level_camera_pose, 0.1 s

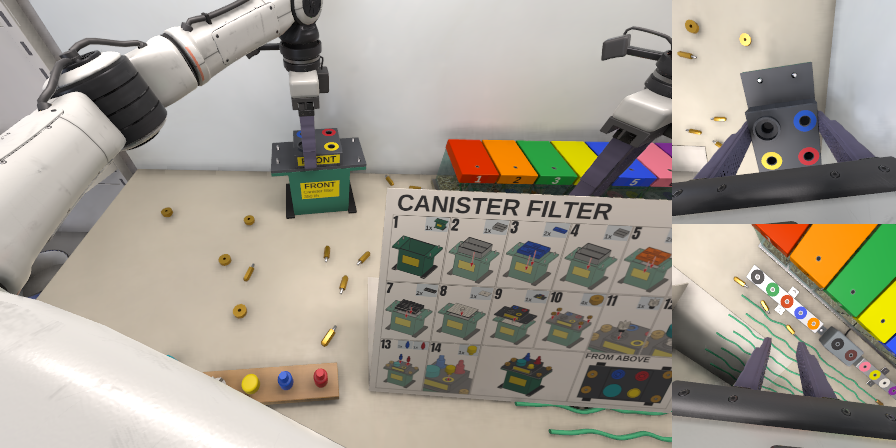R 416 321 353, 1 100 -1, 88 0 48, 40. L -59 358 537, 0 100 0, -12 0 99, 96. Base. Head 23 49. Camera 513, 0 75 66, 100 0 0
R604580338501600499588500548040 L485589384500600500488500599096 B500500500 E500500

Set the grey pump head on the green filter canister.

R604581338 L485594384500600500488500599086
